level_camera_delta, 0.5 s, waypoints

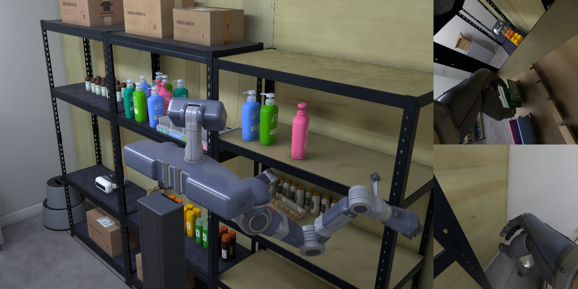R 615 770 1212, 40 78 47, 87 -16 -47, 13, tips 15 33 124, 24 61 125, 6 60 125, -10 40 66, -21 39 59. L 146 1083 1874, -16 98 -14, 63 -1 -77, 34, tips 15 -12 124, 15 -78 126, 6 -44 70, -10 -40 63, -21 -39 56. Base. Camera 1139, 0 37 93, 100 0 0

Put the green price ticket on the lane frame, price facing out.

R500500500500500500501t500500500i500500500m500501500r500500500l500500500 L500491500500500500485t501487499i501512498m500500495r500500495l500499497 B500500500
